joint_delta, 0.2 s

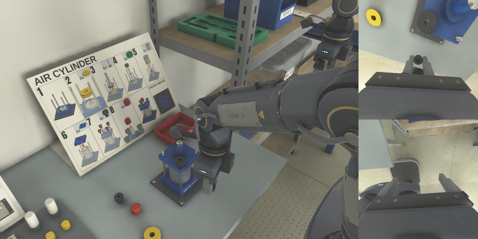R joints -33 -5 -20 110 -21 80 18, 329 -235 207, 0 0 -100, 0 -100 0, 110. L joints -16 16 -10 114 -21 55 35, 391 205 86, 0 0 -100, 27 -96 0, 23. Torso joints 424. Base. Camera 141 588 650, 53 -58 -62, -74 -67 -1

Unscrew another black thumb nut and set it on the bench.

L528532512546475424387477 B500500500
